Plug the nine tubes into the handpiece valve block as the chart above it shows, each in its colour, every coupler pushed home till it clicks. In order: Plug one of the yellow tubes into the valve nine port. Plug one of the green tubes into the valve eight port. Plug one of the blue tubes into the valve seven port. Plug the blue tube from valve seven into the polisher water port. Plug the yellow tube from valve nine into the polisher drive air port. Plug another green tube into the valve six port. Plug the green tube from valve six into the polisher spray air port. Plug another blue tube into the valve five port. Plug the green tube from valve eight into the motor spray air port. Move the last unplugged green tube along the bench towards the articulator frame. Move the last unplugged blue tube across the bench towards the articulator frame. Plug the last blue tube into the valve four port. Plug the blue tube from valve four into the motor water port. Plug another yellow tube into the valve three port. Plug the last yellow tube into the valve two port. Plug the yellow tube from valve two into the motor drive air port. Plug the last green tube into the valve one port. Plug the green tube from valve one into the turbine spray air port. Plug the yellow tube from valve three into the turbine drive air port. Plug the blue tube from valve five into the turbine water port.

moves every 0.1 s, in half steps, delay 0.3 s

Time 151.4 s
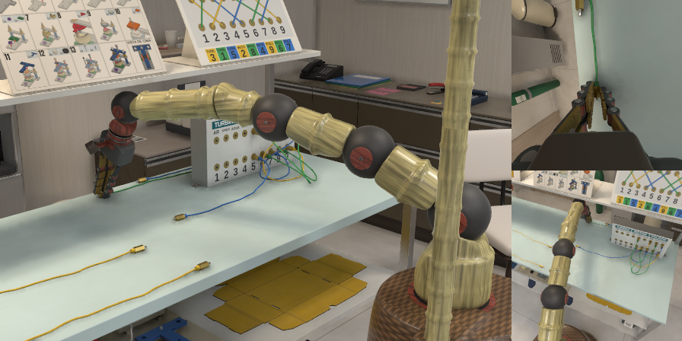C518 R398658692468590529567544440012e515589624

R507494498503500503500
R507484496505500505500
R514472487508500508500
R521462477509498511500
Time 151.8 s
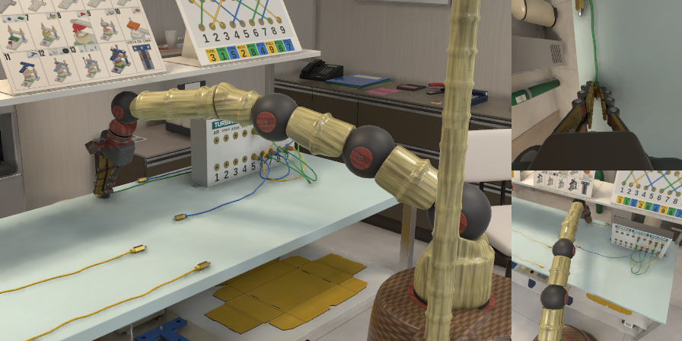C518 R398658692467590529567544440012e515589624

R529462454509496511500
R537470434506496508500
R541482414503494503500
R543490400501490498500
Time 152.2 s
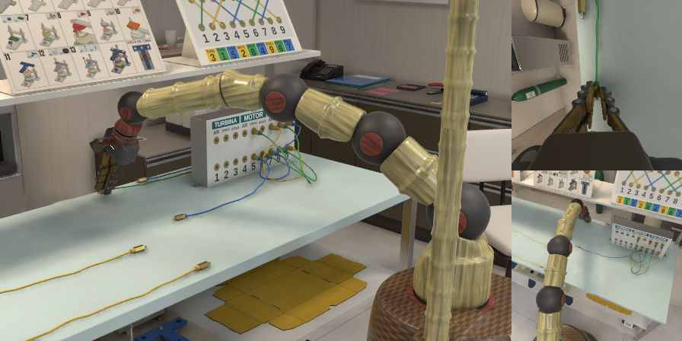C518 R401653688461586534564552443012e521577620

R544494394497490497500
R547494393497490497500
R545492392497490497500
R539490390497490495500
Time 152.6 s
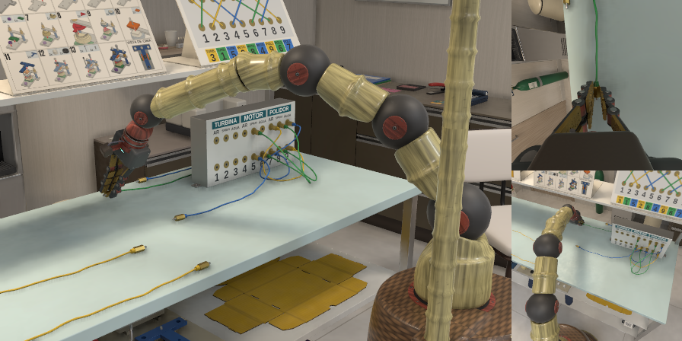C518 R410651667457584534566555449012e533557607

R533486389497490495500
R527482389497490495500
R523478388497490497500
R521476388497490497500
